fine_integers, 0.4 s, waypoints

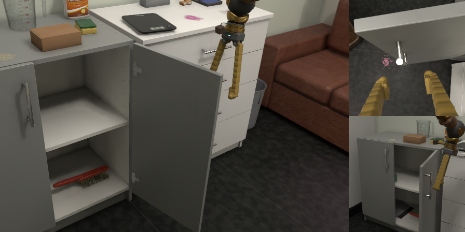R 828 466 741, -22 7 -97, 46 89 -4, 80. Camera -451 446 1392, 84 12 -52, 18 -98 7
82815,46585,74098,-6906,-28292,-236,7991

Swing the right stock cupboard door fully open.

86493,44747,77664,-6937,-28309,-244,7991
